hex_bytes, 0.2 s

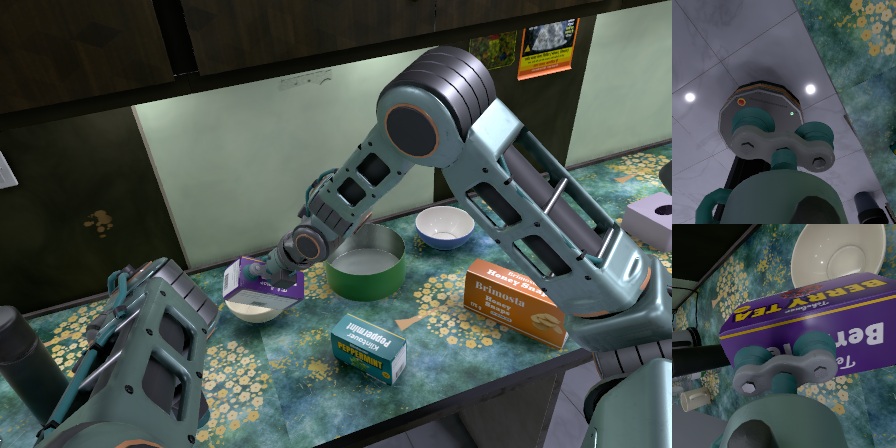R -191 582 670, -65 68 32, 76 59 29, 0. L -239 541 333, 0 100 0, 44 0 90, 40. Camera 795, -5 58 81, 100 9 0

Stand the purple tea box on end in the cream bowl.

84D80E81B8AB932944FFF800800800800800800000
